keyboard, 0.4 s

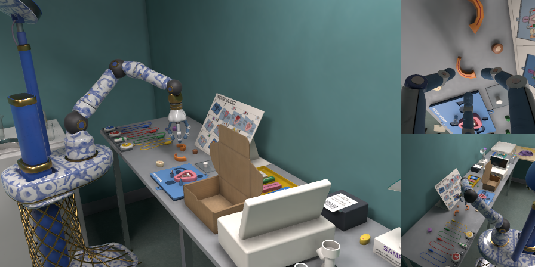R -141 663 1791, 2 100 -3, 91 -3 -41, 50, tips 0 -33 147, 28 17 147, -28 17 147. Base. Camera 1657, -2 34 94, 100 5 0

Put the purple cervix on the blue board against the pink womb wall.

> a10 w92 q28
